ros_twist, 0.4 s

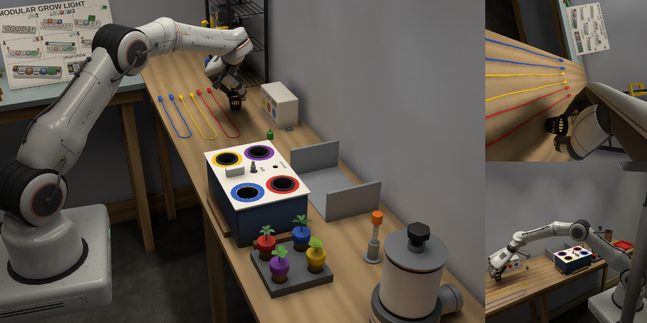R 612 625 67, 45 29 -85, -55 84 0, 29, tips 21 32 176, 22 102 178, 9 62 100, -14 57 89, -30 56 80. Base. Camera 303 -970 800, 17 83 -52, 97 -22 -3

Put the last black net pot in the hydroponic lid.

twist: {linear: {x: -0.018, y: -0.102, z: 0.123}, angular: {x: 0.01, y: -0.02, z: -0.10}}
gripper: {position: 0.014}
thumb: {thumb_x: 0.000, thumb_y: 0.000, thumb_z: 0.000}
index: {index_x: 0.000, index_y: 0.000, index_z: 0.000}
middle: {middle_x: 0.001, middle_y: 0.000, middle_z: -0.012}
ring: {ring_x: -0.002, ring_y: 0.002, ring_z: -0.013}
little: {little_x: -0.002, little_y: 0.001, little_z: -0.009}
cmd_vel: {linear: {x: 0.000, y: 0.000}, angular: {z: 0.000}}
